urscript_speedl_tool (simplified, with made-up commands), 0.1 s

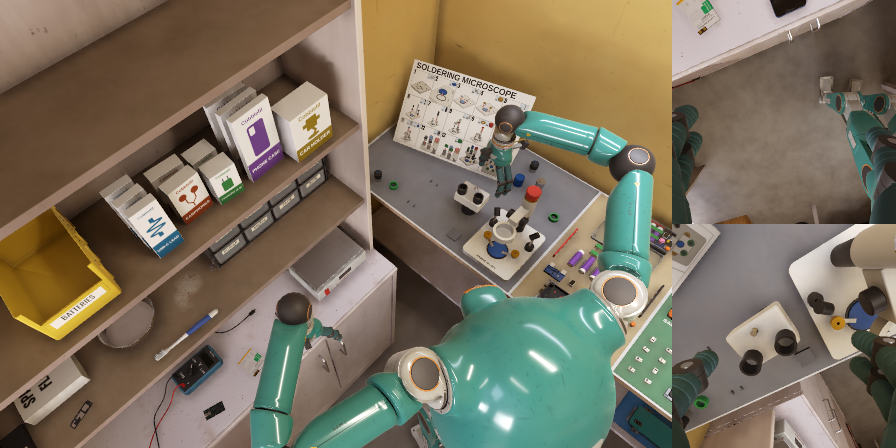R 360 1149 886, -1 100 -1, 30 0 -95, 105, tips 0 -61 145, 12 60 146, -12 61 146. L -168 1146 387, 0 100 0, 94 0 33, 126, tips 0 75 145, 12 -74 147, -12 -74 147. Base. Camera 1350, -8 84 54, 100 9 0

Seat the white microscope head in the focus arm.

right: speedl(in_tool([-0.045, -0.082, 0.121, 0.01, 0.02, -1.16]), a=5)
right: rq_move(43)
right: set_thumb([0.000, 0.000, 0.000])
right: set_index([0.000, 0.000, 0.000])
right: set_middle([0.000, 0.000, 0.000])
left: speedl(in_tool([0.000, 0.000, 0.000, 0.00, 0.00, 0.00]), a=5)
left: rq_move(0)
left: set_thumb([0.000, 0.000, 0.000])
left: set_index([0.000, 0.000, 0.000])
left: set_middle([0.000, 0.000, 0.000])
set_base([0.000, 0.000, 0.00])
